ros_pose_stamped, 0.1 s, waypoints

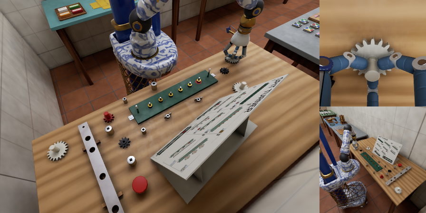R 358 406 861, 0 1 -100, 54 84 0, 17, tips 0 -17 133, 14 8 133, -14 8 133. Base. Camera 771 -299 1423, -51 26 -82, 52 86 -5
pose: {position: {x: 0.3577, y: 0.4056, z: 0.8607}, orientation: {x: -0.279, y: -0.960, z: -0.002, w: 0.002}}
gripper: {position: 0.0174}
thumb: {thumb_x: 0.0000, thumb_y: -0.0173, thumb_z: 0.1327}
index: {index_x: 0.0143, index_y: 0.0083, index_z: 0.1327}
middle: {middle_x: -0.0141, middle_y: 0.0082, middle_z: 0.1329}
base: {forward: 0.0000, left: 0.0000, turn_left: 0.000}

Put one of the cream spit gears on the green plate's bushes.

pose: {position: {x: 0.3577, y: 0.4053, z: 0.8703}, orientation: {x: -0.275, y: -0.962, z: -0.003, w: 0.002}}
gripper: {position: 0.0018}
thumb: {thumb_x: 0.0000, thumb_y: -0.0152, thumb_z: 0.1310}
index: {index_x: 0.0096, index_y: 0.0057, index_z: 0.1296}
middle: {middle_x: -0.0094, middle_y: 0.0055, middle_z: 0.1298}
base: {forward: 0.0001, left: 0.0003, turn_left: 0.000}
